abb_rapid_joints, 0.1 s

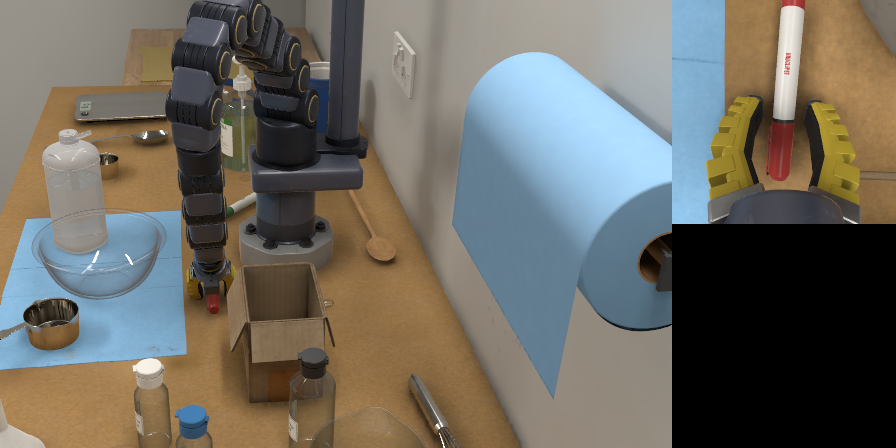R joints 30 19 -3 34 -26 6 1, 129 -129 18, -50 3 -86, 0 100 4, 34. Camera 1265 -138 748, -87 15 -48, 16 99 3
MoveAbsJ [29.6,19.0,-2.9,33.9,-25.9,5.9,1.0], vmax, fine, tool0;
g_MoveTo 33.7;

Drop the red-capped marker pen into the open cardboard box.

MoveAbsJ [29.7,19.1,-3.0,33.8,-25.9,5.7,1.0], vmax, fine, tool0;
g_MoveTo 31.1;
